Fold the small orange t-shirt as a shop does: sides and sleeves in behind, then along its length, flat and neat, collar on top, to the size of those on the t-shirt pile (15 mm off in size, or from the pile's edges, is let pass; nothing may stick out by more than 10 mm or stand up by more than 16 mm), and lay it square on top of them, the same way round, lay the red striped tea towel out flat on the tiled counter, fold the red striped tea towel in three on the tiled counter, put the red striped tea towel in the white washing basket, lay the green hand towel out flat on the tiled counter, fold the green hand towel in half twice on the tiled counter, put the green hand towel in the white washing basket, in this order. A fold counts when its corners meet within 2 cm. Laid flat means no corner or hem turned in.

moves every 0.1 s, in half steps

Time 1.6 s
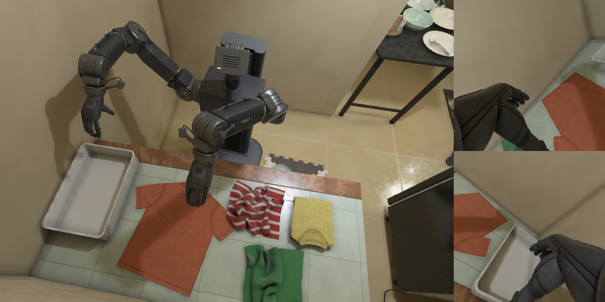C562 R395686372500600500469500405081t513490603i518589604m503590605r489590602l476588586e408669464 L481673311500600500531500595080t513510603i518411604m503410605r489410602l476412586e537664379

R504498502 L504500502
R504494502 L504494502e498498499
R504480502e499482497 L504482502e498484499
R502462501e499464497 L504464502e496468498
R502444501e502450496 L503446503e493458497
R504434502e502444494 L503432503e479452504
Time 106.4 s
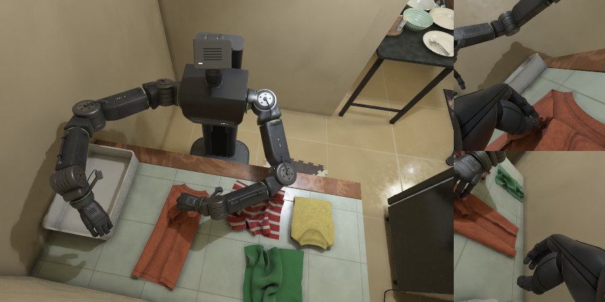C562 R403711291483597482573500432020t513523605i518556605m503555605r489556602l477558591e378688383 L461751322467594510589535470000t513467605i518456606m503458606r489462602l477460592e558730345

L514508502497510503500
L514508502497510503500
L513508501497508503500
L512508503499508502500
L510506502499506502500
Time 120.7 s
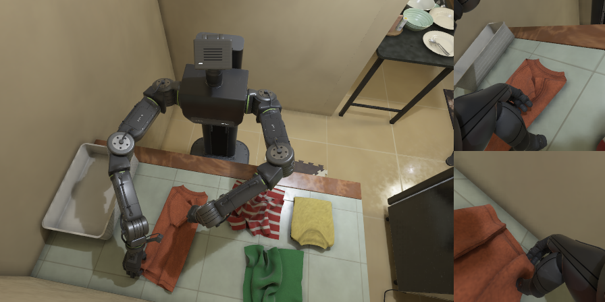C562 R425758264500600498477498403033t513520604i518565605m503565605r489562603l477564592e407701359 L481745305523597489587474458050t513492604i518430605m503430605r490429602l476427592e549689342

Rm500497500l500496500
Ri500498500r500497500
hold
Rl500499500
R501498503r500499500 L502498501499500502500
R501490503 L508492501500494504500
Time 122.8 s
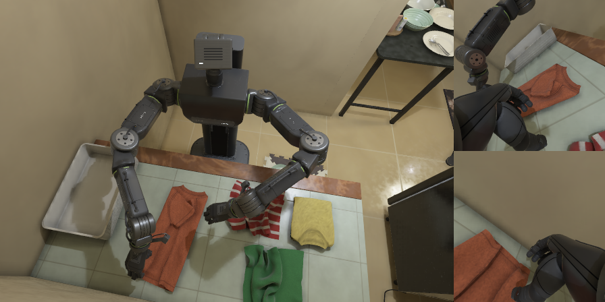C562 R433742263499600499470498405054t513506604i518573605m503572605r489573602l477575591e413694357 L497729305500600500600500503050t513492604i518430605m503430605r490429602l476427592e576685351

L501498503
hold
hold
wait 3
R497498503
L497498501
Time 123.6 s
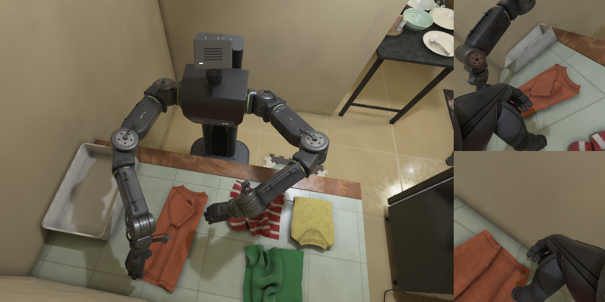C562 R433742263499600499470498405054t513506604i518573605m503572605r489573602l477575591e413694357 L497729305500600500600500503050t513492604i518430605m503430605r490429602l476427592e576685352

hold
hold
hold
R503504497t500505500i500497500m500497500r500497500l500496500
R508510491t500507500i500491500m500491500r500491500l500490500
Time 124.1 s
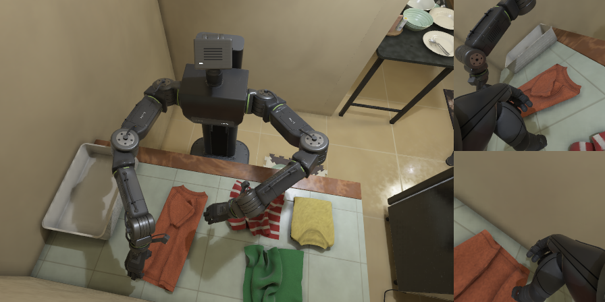C562 R432742263499600499470498405052t513507604i518572605m503572605r489572602l477574592e413694357 L496729305500600500600500503050t513492604i518430605m503430605r490429602l476427592e576685351

R513516484498502499500i500489500m500489500r500489500l500489500
R516520483t500505500i500495500m500495500r500495500l500495500 L501500503
R514526482t500504500i500496500m500496500r500496500l500497500
R514528482
R513530484t500504500
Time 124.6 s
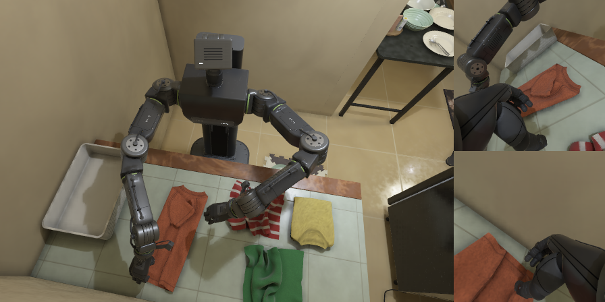C562 R436747258500600498469498405033t513515604i518561605m503561605r489561602l477563592e420699354 L497729305500600500600500503050t513492604i518430605m503430605r490429602l476427592e576685351

R513530486i500498500
R511532489t500500501i500499500
R509532493t500502500i500498500m500499500
R508530497t500501500i500501500m500500501
R504526500i500501500
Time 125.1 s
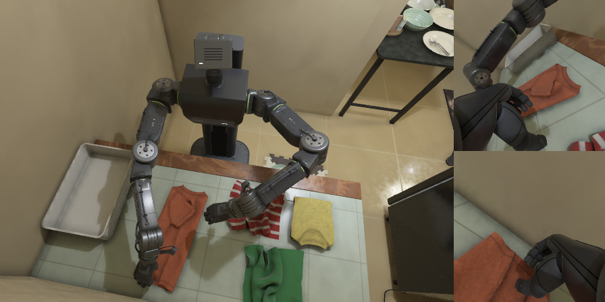C562 R438754255500600498469498405029t513518604i518560605m503560606r489561602l477563592e428705353 L497729305500600500600500503050t513492604i518430605m503430605r490429602l476427592e576685351

Rm500501500
hold
R500502504
hold
hold
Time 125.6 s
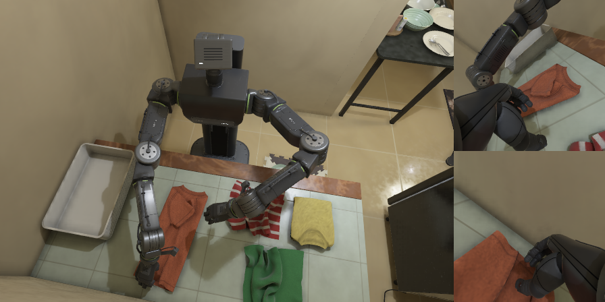C562 R438756255499600498469498405030t513518604i518561605m503561605r489561602l477563592e430707352 L497729305500600500600500503050t513492604i518430605m503430605r490429602l476427592e576685351

R499498506
hold
hold
hold
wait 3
R499498508
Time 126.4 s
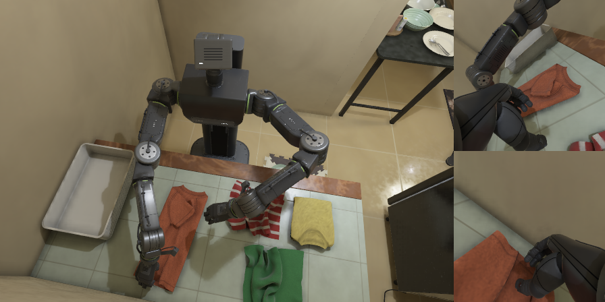C562 R438756255499600498469498405030t513518604i518561605m503561605r489561602l477563592e430706352 L497729305500600500600500503050t513492604i518430605m503430605r490429602l476427592e576685351

hold
hold
hold
hold
R500500504
R500504504
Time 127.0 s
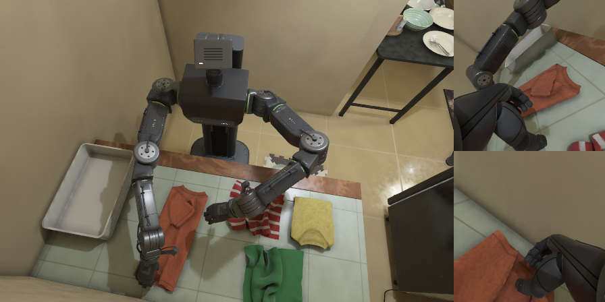C562 R438756255499600498469498405030t513518604i518561605m503561605r489561602l477563592e429706352 L497729305500600500600500503050t513492604i518430605m503430605r490429602l476427592e576685351

R500508504
R499510506
R499510506
R498510506
R498510506
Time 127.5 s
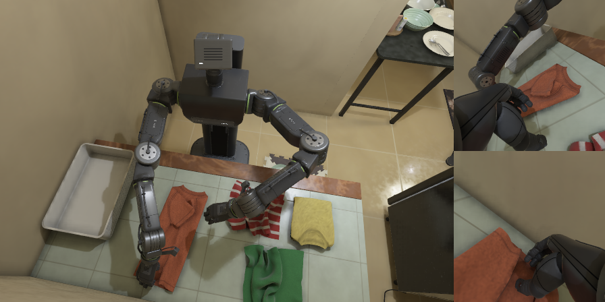C562 R438758255499600498469498405030t513518604i518561605m503561605r489561602l477563592e430708352 L497729305500600500600500503050t513492604i518430605m503430605r490429602l476427592e576685351

R500510504
R500508504
R499498506t499500500
hold
R498498504m500499500
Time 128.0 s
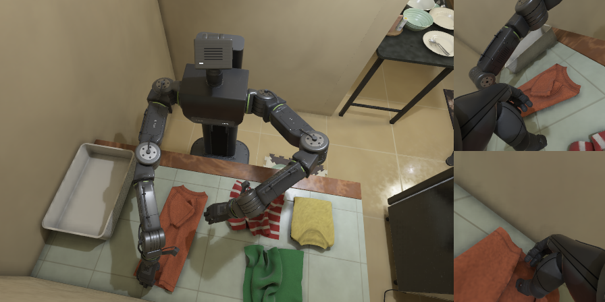C562 R438758255499600498469498405030t513518604i518561605m503561605r489561602l477563592e430708352 L497729305500600500600500503050t513492604i518430605m503430605r490429602l476427592e576685351

Rt500499501
hold
hold
R499500506
R499502506
R499504506
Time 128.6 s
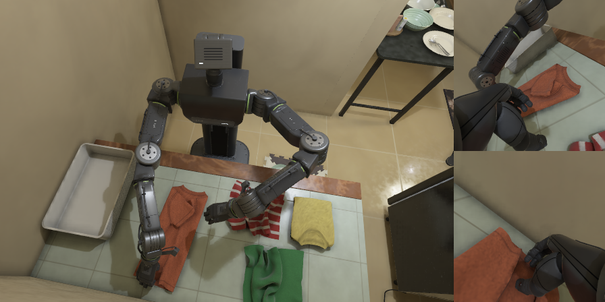C562 R438758255499600498469498405029t513519605i518561605m503560605r489561602l477563592e430708352 L497729305500600500600500503050t513492604i518430605m503430605r490429602l476427592e576685351

hold
hold
R498506504
Rt499498500
hold
Rm500501500
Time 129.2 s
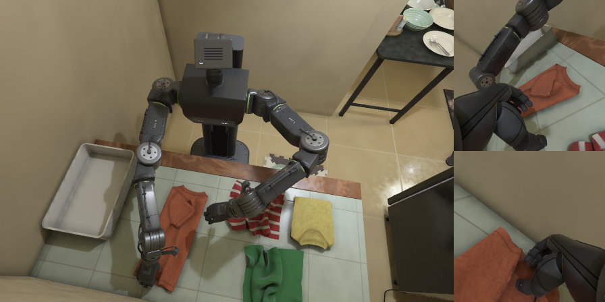C562 R438758255500600498469498405029t512519604i518560605m503561605r489561602l477563592e431708352 L497729305500600500600500503050t513492604i518430605m503430605r490429602l476427592e576685351

Rt500498500
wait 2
R499504506t500504500i500495500m500495500r500494500l500495500
R501504509
R500506511t500504500i500495500m500495500r500494500l500495500
R502506512t500504500i500495500m500495500r500494500l500495500
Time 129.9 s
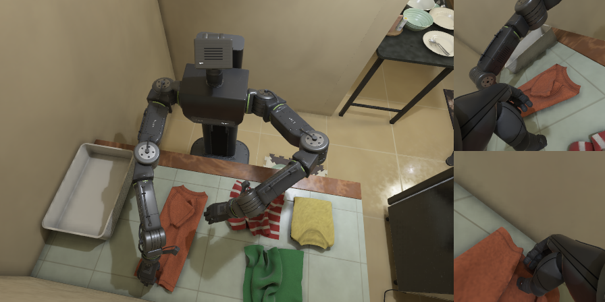C562 R439758255499600498469498405022t512521604i518556605m503556605r489555603l477558592e429708352 L497729305500600500600500503050t513492604i518430605m503430605r490429602l476427592e576685351

R501506513t500504500i500495500m500495500r500494500l500495500
R501506513i500494500m500495500r500494500l500495500
R501504513t500503500i500494500m500495500r500494500l500495500
R501506513t500503500i500494500m500495500r500494499l500495500
R501506513t500503500i500494499m500495500r500494499l500495500
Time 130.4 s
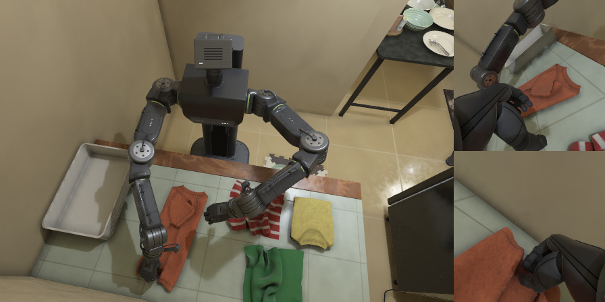C562 R439758257499600498469497405006t512528604i518547606m503547605r489545602l476549592e425706353 L497729305500600500600500503050t513492604i518430605m503430605r490429602l476427592e576685351

R501506513t500503500i500494499m500495500r500494500l501495500
R502506512t500503500i500494499m500495500r500495500l501495500
Rt500504500m500495500l500495500
Rt500505500i500495499m500495500l500495500
Rt500504500i500495499m500494500
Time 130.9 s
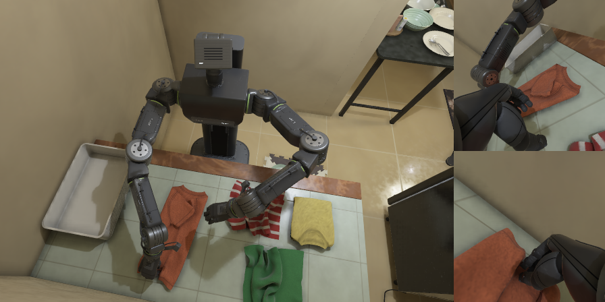C562 R439758258499600498469497405001t512529605i518543606m503543606r489539602l476542592e423705353 L497729305500600500600500503050t513492604i518430605m503430605r490429602l476427592e576685351

R498506504t501507498i499496499m500497499
Rt502519494i498490496m501494497
R498506504500502500500t503528488i498485493m501492495
Rt504531486i498484492m501491495
R498506504
hold
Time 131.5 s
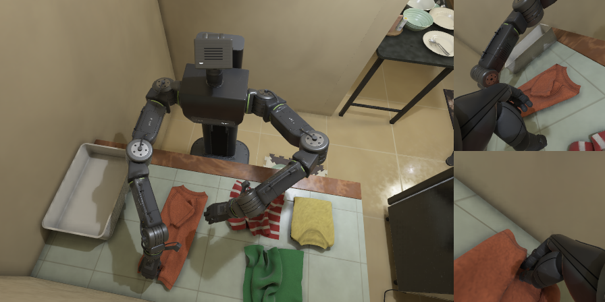C562 R440758259499600498468497405000t512531605i519542605m501541606r489539602l477540592e423705353 L497729305500600500600500503050t513492604i518430605m503430605r490429602l476427592e576685351

hold
Rr500499500
Ri497485493
R498502504
R499490506
R501474509497498501500i498484492m503491495
R501458513496498500500
R503448519494498499500
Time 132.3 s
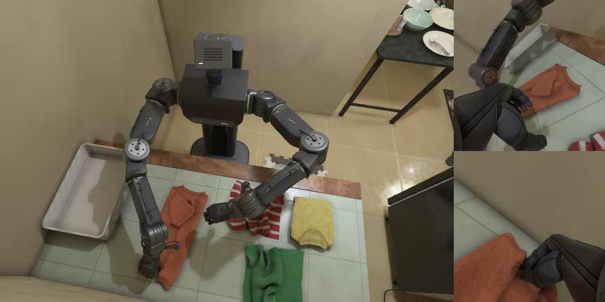C562 R440755259499600497469496405000t511531605i518542605m501541606r489538602l477540592e420703354 L497729305500600500600500503050t513492604i518430605m503430605r490429602l476427592e576685351

R505442524493500501500
R507440529493500501500
R509440534493500501500
R510440537493500501500i498483492e471454518
R513444540492500503500
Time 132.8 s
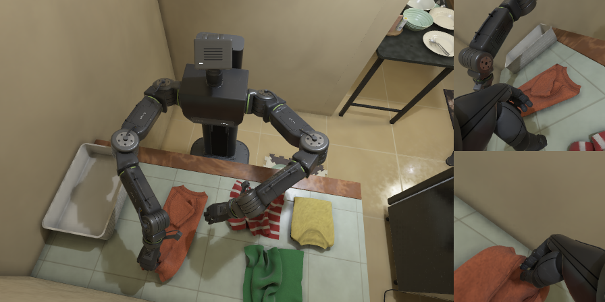C562 R441743264498600491469491405000t511532605i518542606m501541606r489538602l477540592e412694357 L497729305500600500600500503050t513492604i518430605m503430605r490429602l476427592e576685351

R512448544492500503500
R513454545492500503500
R513460545493500501500t505529486m503490495
R512466542495500502500
R511472540495500502500
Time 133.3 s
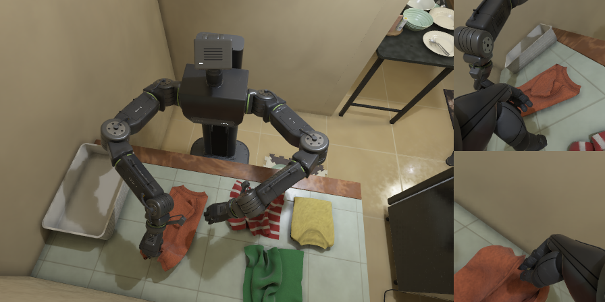C562 R444734273495599485469484406000t511532605i518542605m501541606r489538602l477540592e406686362 L497729305500600500600500503050t513492604i518430605m503430605r490429602l476427592e576685351

R508480527
hold
hold
hold
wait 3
R500500500
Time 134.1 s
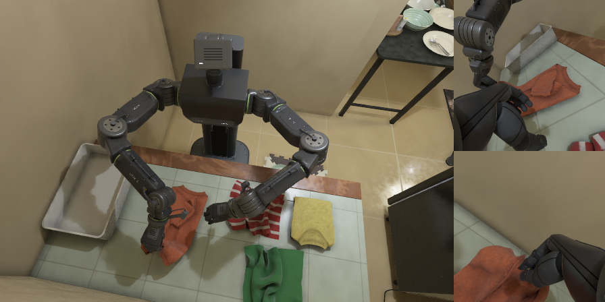C562 R445732276495598483470483406000t511532605i518542605m501541606r489538602l477540592e405684363 L496729305500600500600500503050t513492604i518430605m503430605r490429602l476427592e576685351

hold
hold
hold
R500496504
R503490514497500501500
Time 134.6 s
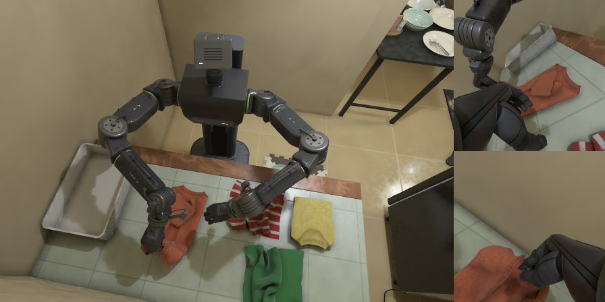C562 R445732276495598484470483406000t511532605i518542605m501541606r489538602l477540592e405684363 L497729305500600500600500503050t513492604i518430605m503430605r490429602l476427592e576685351

R507482525
R511478535495500502500
R512476542492500503500e489476515
R514476548490500502500
R516478550490500502500
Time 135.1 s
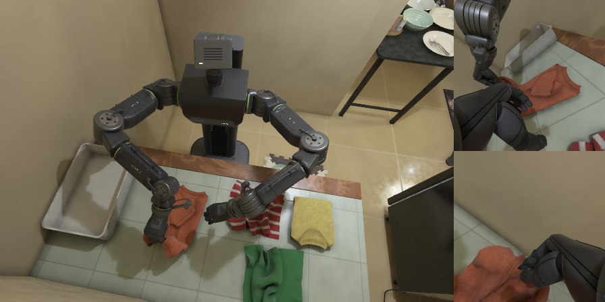C562 R447728282493597479470478407000t511532605i518542605m501541606r489538602l477540592e402680366 L497729305500600500600500503050t513492604i518430605m503430605r490429602l476427592e576685351

R518484555490500502500e493472517
R519490556489500504500e500462520
R520496561489500504500e507454520
R521500563489500504500e509456519
R519506567489500504500e508464517
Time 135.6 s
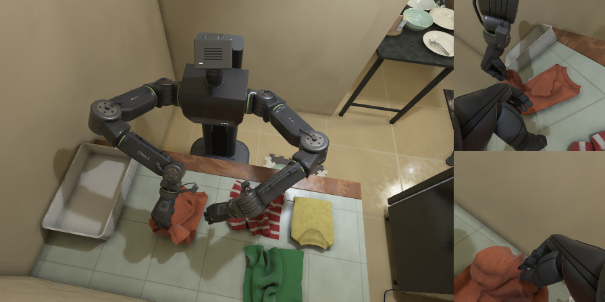C562 R452726295491595470471468410000t511532605i518542605m501541606r489538602l477540592e401672371 L497729305500600500600500503050t513492604i518430605m503430605r490429602l476427592e576685351

R519510567489500504500e513466514
R520514565489502504500e521464511
R521516563489502504500e531462509
R518520560489500504500e535462509
R518522555492500503500e541464507
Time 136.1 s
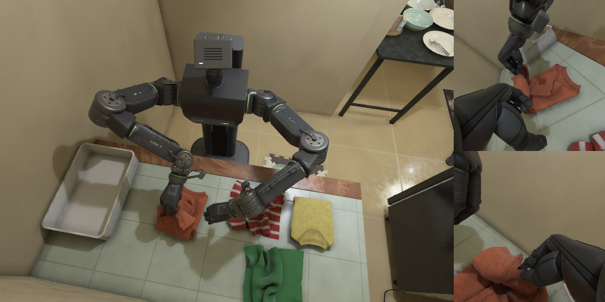C562 R456729307488592463471461413000t511532605i518542605m501541606r489538602l477540592e406664374 L497729305500600500600500503050t513492604i518430605m503430605r490429602l476427592e576685351

R516526550492500503500e545468502
R513530547e550472500
R512534542494500504500e554476495
R511536540495500502500e559480495
R511534535495500502500e560484493
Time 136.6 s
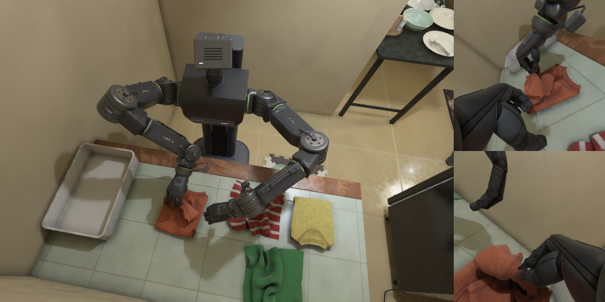C562 R459736317486589457472455415000t511532605i518542605m501541606r489538602l477540592e416658374 L497729305500600500600500503050t513492604i518430605m503430605r490429602l476427592e576685351

R509530530495500502500e550494491
R504520521
R502512512
hold
hold
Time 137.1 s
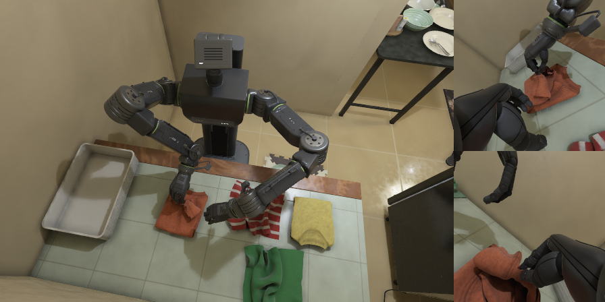C562 R460740320486588456473453416000t511532605i518542605m501541606r489538602l477540592e422657373 L497729305500600500600500503050t513492604i518430605m503430605r490429602l476427592e576685351

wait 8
R499504506
R502512512498502499500
R503520514497502501500
R504524517e524510484
R504528517497500501500e536506487
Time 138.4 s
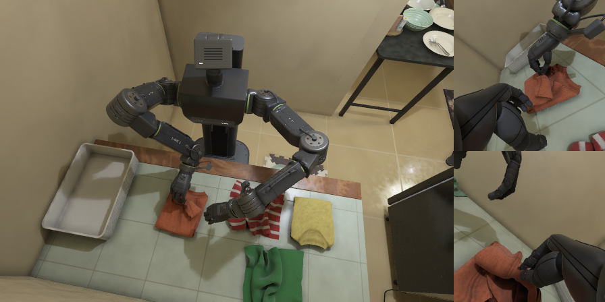C562 R460742321485588455472453416000t511532605i518542605m501541606r489538602l477540592e424659371 L497729305500600500600500503050t513492604i518430605m503430605r490429602l476427592e576685351

R504528517e543502490
R504528517e539506491
R504526517e531508489
R503526514503500499500e522510490
R502522512e517510490
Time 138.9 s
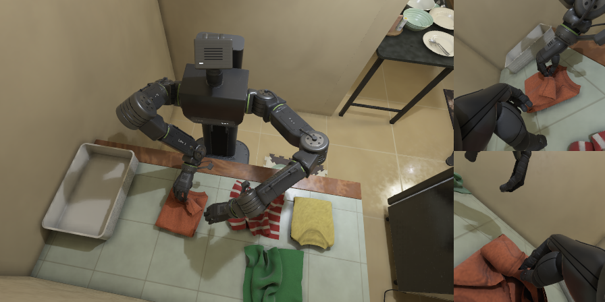C562 R461748324485588454472452417000t511532605i518542605m501541606r489538602l477540592e432660369 L497729305500600500600500503050t513492604i518430605m503430605r490429602l476427592e576685351

R501514507
hold
hold
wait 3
R498500504503500499500t505528487i497484493m503491495r500501500
R500502504505500498500t503517493i498493497m502497497r500506501l499505501
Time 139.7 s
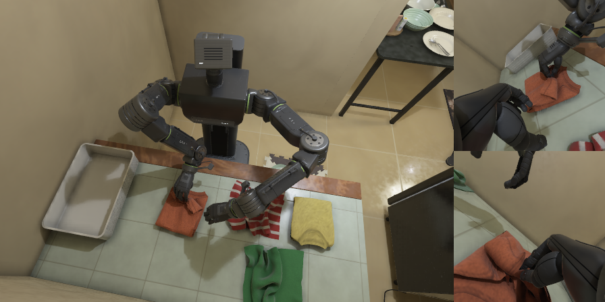C562 R461751325485588455472453416000t511532605i518542605m501541606r489538602l477540592e433661368 L497729305500600500600500503050t513492604i518430605m503430605r490429602l476427592e576685351

R501502507507500499500t502500498i499507500m501509499r499513501l499513501
R501500507508500497500t501491500i500515501m501510498r500518501l500517500
R502500510508500497500t502489500i500512499m501514499r500512499
R504502511510500498500i500511499r501507499
R503502512511500496500t500496500i500504500m500505501
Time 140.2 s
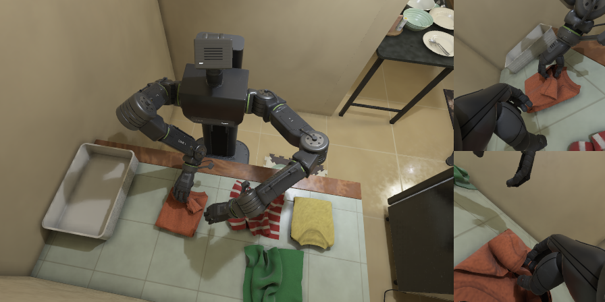C562 R462751327487591461472459413021t513523604i518555605m504556605r489556602l476558592e431660368 L497729305500600500600500503050t513492604i518430605m503430605r490429602l476427592e576685351

R505502513513500495500
R504500515516500494500
R506500518518500494500
R507500520519500495500t500501500
R509500524520500493500e473500506
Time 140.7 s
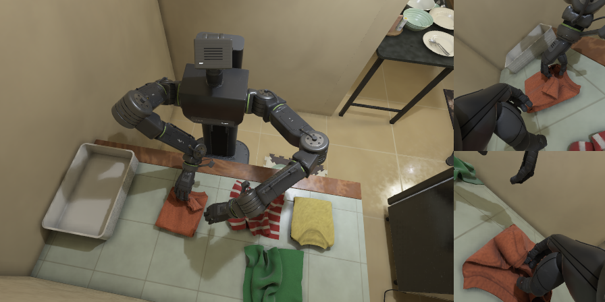C562 R463752330490595472470470409023t513522604i518557606m504557606r489557602l476558592e428659370 L497729305500600500600500503050t513492604i518430605m503430605r490429602l476427592e576685351

R511498526520500493500e469506502
R509498530518500493500e465508500
R509498534516500494500
R508496536515500496500
R511494535515500496500
